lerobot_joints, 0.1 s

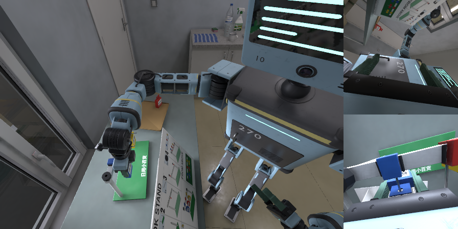R joints 114 58 -95 94 -93 86 81, 528 -370 148, 5 -5 -100, -70 -71 0, 53. L joints 3 34 -17 123 -49 67 19, 234 85 135, -12 -95 28, 42 21 89, 110. Torso joints 450. Base. Camera 614 -8 773, -51 -49 -71, -67 74 -3
{"right_j1.pos": 113.6, "right_j2.pos": 57.6, "right_j3.pos": -94.9, "right_j4.pos": 93.9, "right_j5.pos": -92.9, "right_j6.pos": 86.4, "right_j7.pos": 80.9, "right_grip.pos": 48, "left_j1.pos": 3.0, "left_j2.pos": 33.6, "left_j3.pos": -17.1, "left_j4.pos": 122.9, "left_j5.pos": -49.2, "left_j6.pos": 67.1, "left_j7.pos": 18.7, "left_grip.pos": 100, "t1.pos": 449.9, "forward.pos": 0.0, "left.pos": 0.0, "turn_left.pos": 0.0}

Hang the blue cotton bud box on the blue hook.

{"right_j1.pos": 113.4, "right_j2.pos": 57.5, "right_j3.pos": -94.9, "right_j4.pos": 93.7, "right_j5.pos": -92.9, "right_j6.pos": 86.2, "right_j7.pos": 80.8, "right_grip.pos": 46, "left_j1.pos": 3.0, "left_j2.pos": 33.6, "left_j3.pos": -17.1, "left_j4.pos": 122.9, "left_j5.pos": -49.2, "left_j6.pos": 67.1, "left_j7.pos": 18.7, "left_grip.pos": 100, "t1.pos": 449.9, "forward.pos": 0.0, "left.pos": -0.1, "turn_left.pos": 0.0}
